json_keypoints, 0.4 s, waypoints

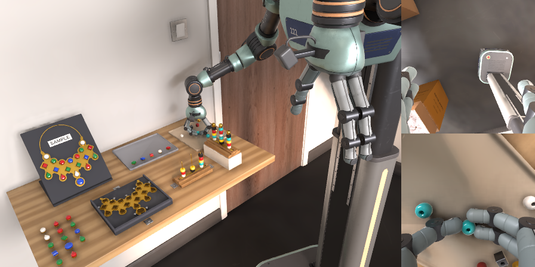R 317 -505 4, 0 0 -100, 89 -45 0, 8, tips 0 -15 129, 12 7 130, -12 13 131. L 349 384 496, 0 0 -100, 0 -100 0, 126, tips 0 75 145, 12 -74 147, -12 -74 147. Base. Camera 630 745 739, -22 -84 -49, -95 29 -8
{"right": {"points": [317.0, -504.9, 123.6, 304.3, -498.6, 3.7, 329.1, -511.1, 3.6], "thumb": [0.0, -14.9, 129.4], "index": [11.5, 6.6, 129.8], "middle": [-11.5, 13.4, 130.6]}, "left": {"points": [349.1, 383.6, 615.6, 348.8, 310.6, 495.6, 348.8, 456.7, 495.5], "thumb": [0.0, 75.1, 145.4], "index": [11.5, -74.1, 146.5], "middle": [-11.5, -74.1, 146.5]}, "base": [0.0, 0.0, 0.000]}

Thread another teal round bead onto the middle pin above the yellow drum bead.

{"right": {"points": [320.1, -501.4, 142.7, 309.7, -496.1, 22.8, 330.1, -506.7, 22.7], "thumb": [0.0, -12.5, 128.6], "index": [11.5, 5.5, 129.7], "middle": [-11.5, 11.3, 129.8]}, "left": {"points": [349.2, 383.7, 615.6, 349.1, 310.6, 495.7, 349.1, 456.7, 495.6]}, "base": [0.1, 0.0, 0.000]}
